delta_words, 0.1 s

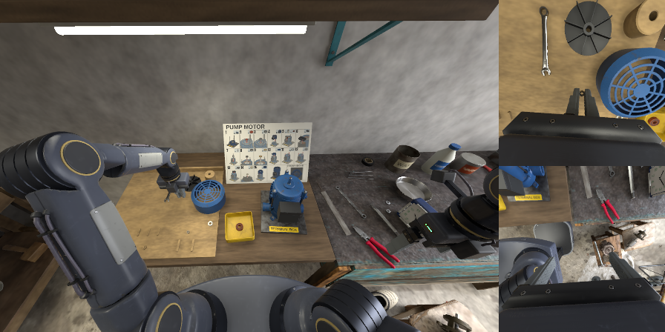R 373 403 133, 0 100 0, 100 0 3, 104. L -295 628 426, 0 100 0, 100 0 4, 9. Base. Camera 1575, 0 73 69, 100 0 0

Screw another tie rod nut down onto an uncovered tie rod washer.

R right 0 tipaway 0 L right 21 up 45 near 3 ccw 6 close 5 B500500500
